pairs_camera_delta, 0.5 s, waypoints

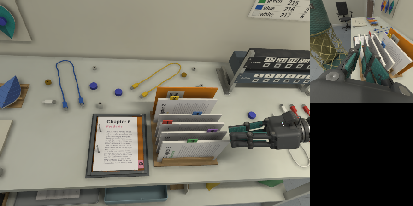R 231 95 607, -95 14 27, 14 -58 81, 15. Camera 1522, 11 -59 -80

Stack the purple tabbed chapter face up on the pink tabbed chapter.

position x=+37 y=-24 z=+44 rotation rx=+14.6 ry=+1.3 rz=-16.2
